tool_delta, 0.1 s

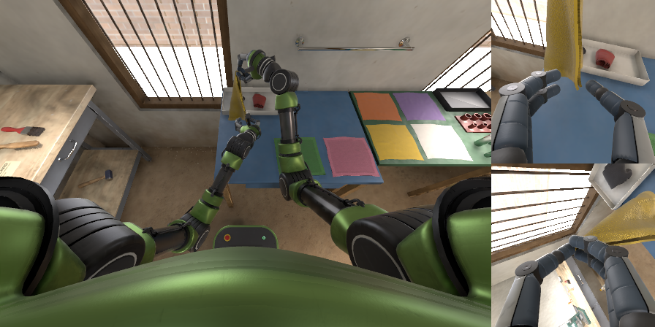R -22 422 638, -54 57 62, 37 82 -43, 0, tips 0 -6 142, 12 3 144, -12 8 145. L 0 623 549, -19 41 89, 98 0 21, 34, tips 0 26 146, 12 -25 147, -12 -25 147. Base. Head 0 63. Camera 1575, 0 89 45, 100 0 0

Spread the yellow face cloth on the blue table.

R500500500t500506498i500498499m500492497 L501500505500500500499t500500500i500499500m500500500 B500500500 E501500
